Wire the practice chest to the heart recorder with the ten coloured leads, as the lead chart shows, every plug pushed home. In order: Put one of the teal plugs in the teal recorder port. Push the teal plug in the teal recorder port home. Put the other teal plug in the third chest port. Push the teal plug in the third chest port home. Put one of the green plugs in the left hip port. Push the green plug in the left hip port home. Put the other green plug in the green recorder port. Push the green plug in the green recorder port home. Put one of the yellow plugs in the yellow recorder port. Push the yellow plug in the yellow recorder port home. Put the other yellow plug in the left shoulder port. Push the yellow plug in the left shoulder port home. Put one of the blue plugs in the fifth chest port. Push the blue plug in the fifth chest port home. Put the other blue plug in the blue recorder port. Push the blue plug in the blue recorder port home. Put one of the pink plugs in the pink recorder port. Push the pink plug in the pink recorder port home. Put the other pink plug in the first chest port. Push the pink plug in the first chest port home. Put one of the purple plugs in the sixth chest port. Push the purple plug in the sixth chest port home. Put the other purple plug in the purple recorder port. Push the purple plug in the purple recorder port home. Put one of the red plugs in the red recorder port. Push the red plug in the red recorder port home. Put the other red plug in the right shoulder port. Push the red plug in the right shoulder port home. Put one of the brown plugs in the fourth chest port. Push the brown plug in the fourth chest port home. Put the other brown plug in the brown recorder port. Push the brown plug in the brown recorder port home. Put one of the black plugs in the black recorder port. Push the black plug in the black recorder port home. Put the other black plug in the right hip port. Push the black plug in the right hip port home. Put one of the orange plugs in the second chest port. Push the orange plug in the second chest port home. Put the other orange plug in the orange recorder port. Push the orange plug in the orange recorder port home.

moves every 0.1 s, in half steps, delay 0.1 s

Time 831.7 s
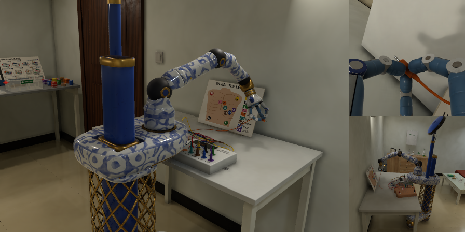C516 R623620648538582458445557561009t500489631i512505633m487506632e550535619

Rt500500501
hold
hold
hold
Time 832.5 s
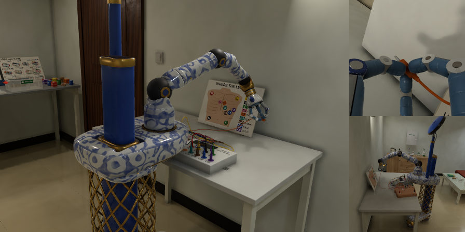C516 R623620648538582457446557561009t500489631i512505633m487506632e550535619

Rt500499501m508499496 B498500500
Ri491499495 B491503500
B480507500
B470510500
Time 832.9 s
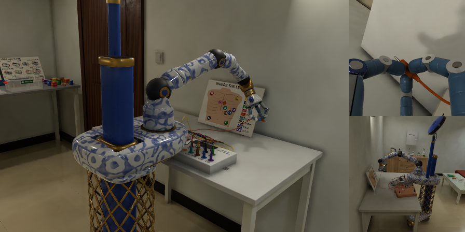C516 R622620647538582457445557561009t500489631i512505633m487506633e549535618

B462513500
B455516500
B448518499
B444520499
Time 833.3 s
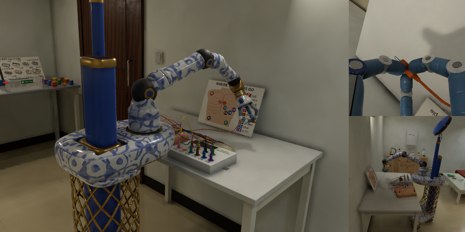C516 R604620638538582457445557561009t500489631i512505633m487506633e534535610

Rm508498495 B442520500
Ri491499494 B442520500
B444520500
B449518500
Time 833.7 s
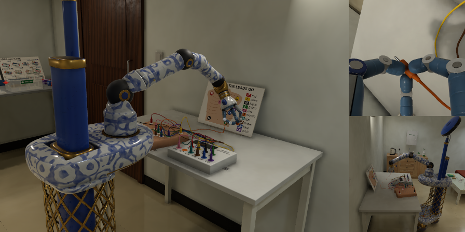C516 R584620627538582457446557561009t500489631i512505633m487506633e510535598

B455516500
B462514500
B470511500
B480507500
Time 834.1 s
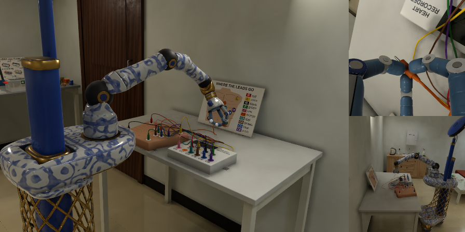C516 R563619617538582457446557561009t500489631i511505633m487506633e491535589

Rt500499501 B490503500
hold
hold
hold
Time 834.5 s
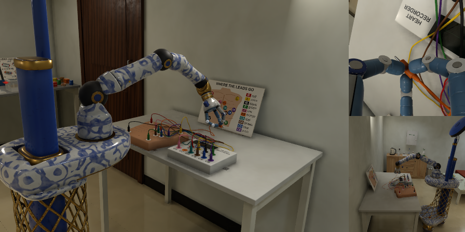C516 R559620615538582457446557561010t500488632i511505633m487506633e486535586

hold
R490500493507524504500
R480500488514548509500
R478500486518556510500
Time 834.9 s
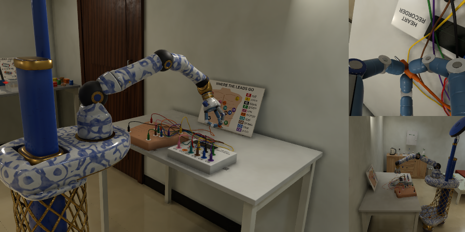C516 R558620615534583456449555566010t500488632i511505633m487506633e487536586

R478498486518558510500
R476498484518558507500
R476498484518558505500
R476498481521558502500
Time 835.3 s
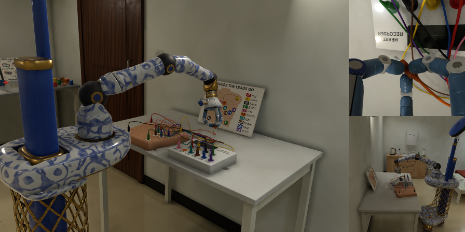C516 R552620612508591460485541590010t500488632i511505633m487506632e490540584

R476498481523558500500
R475500483521558499500
R476498484520558497500
R475498483520556495500
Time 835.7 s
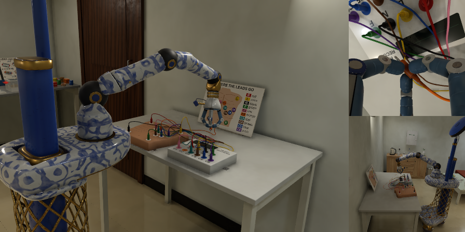C516 R547620608494596474526527593010t500488632i511505633m487506632e491534576

R475498483518556493500e491450448
R473498484519558490500
R473498484517558489500
R472498483514556486500
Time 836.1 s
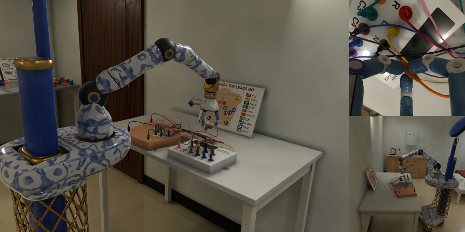C516 R542620606492599489560514579010t500488632i511505633m487506632e489523566

R473498484513556485500
R473498484513556485500
R472498485512556483500
R472498485507556482500
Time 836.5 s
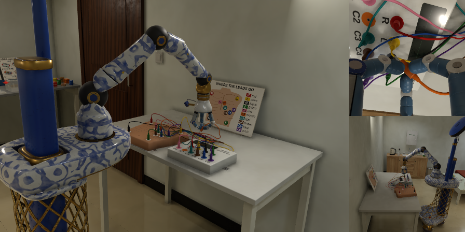C516 R536620603501600500588499547010t500488632i511505633m487506632e482511562

R472498485505556482500
R473500487503558480500
R472500488500558480500
R470498490497556480500
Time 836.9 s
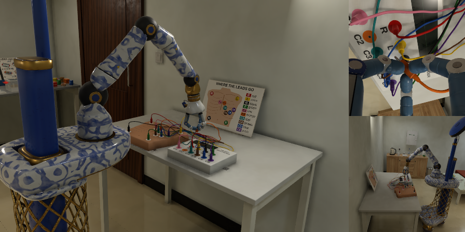C516 R530620599516599501599484505010t500488632i511505633m487506632e471502566

R472498488497556480500
R472498488495558480500
R473500490490558481500
R475502491489558483500
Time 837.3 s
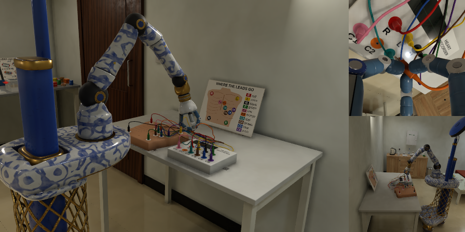C516 R524620596528595489589470465010t500488632i511505633m488506632e459499577

R476504493488558484500
R480510494485556484500e479532562
R485516496483556486500
R487522496483558488500
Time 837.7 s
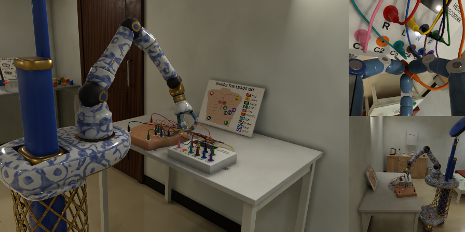C516 R519621593530589465558454432010t500488632i511505633m488506632e452503590

R490528498482556490500
R493536498485546493500
R493542498487536496500
R497542497493520498500
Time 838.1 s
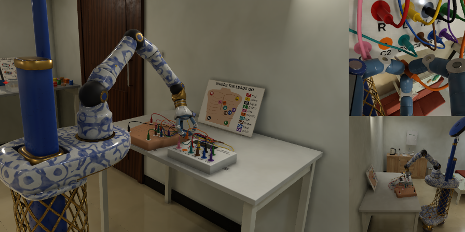C516 R517628592518582446526443422010t500488632i511505633m488506632e453515602

R500538500t500503498i493497496m507497496
R499522499
R500508500
hold
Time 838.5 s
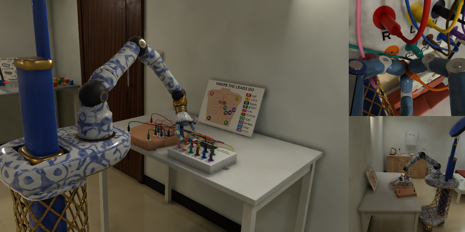C516 R516634592515581443522441422009t500489631i512505633m488506633e456523607

R500500500
hold
hold
hold
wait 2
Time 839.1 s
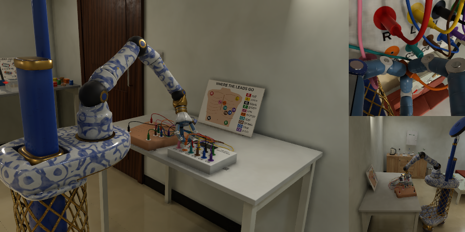C516 R516634592515581443522441422008t500490630i511504633m488506633e456523606

R497502494
R496508490
R497512491
R500514497
R501514499
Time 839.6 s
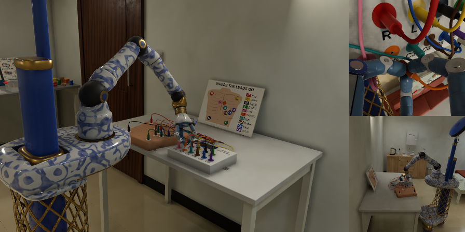C516 R516636591515581443522441422008t500490630i511504633m488506633e456523607

R500510497
R497506494
R494506491
hold
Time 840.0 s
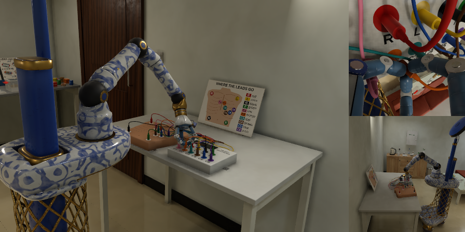C516 R516638590515581443522441422008t500490630i511504633m488506633e457525607

R500504497
hold
R500504500
hold
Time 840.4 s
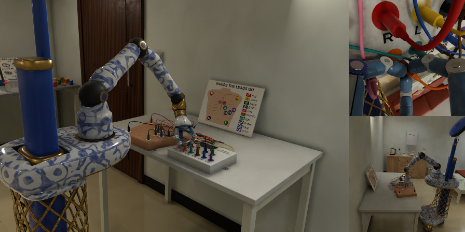C516 R515638590515581444522442422007t500491629i511505633m488506633e457525607

hold
hold
hold
R499502504510500502500t500501501i491497494m508497495
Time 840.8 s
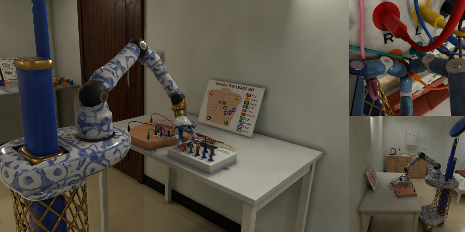C516 R515638590515581444522442422008t500491629i512505634m487506633e457525607

R497500508518500505500t500504499i487495491m512494492
R497502511524500507500t500505498i486493489m514493490
R498502513524500507500i485493489
R497504508515500504500
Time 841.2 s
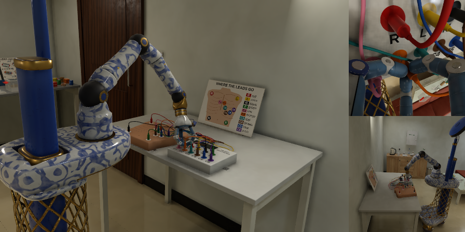C516 R515639591513587453523451416007t500492629i511506633m487506633e459520603

R497506503t500504498m515493490
R499508501
R500510500t500504498i485492489
R500508500
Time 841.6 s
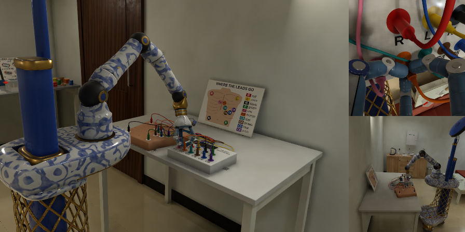C516 R514639593511590459524457413006t500493629i511505634m487505633e460519601

Rt500504498
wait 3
R500502500
hold
hold
R499504499
